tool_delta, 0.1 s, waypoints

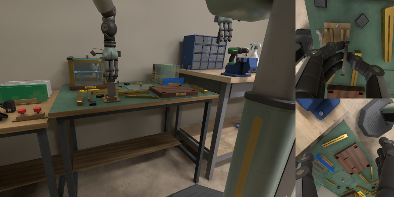R 451 -97 968, 1 100 -1, -16 0 -99, 126, tips 0 -75 145, 23 74 147, 0 74 147, -23 74 147. L -193 120 788, 0 100 0, -37 0 93, 0, tips 0 10 144, 23 -7 146, 0 -8 146, -23 -6 146. Base. Camera 1027, 1 29 96, 100 -3 0

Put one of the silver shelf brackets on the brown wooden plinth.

R500499500499499500500 L480503491500500510500t500473484i500514493m500516493r500513493 B500500500
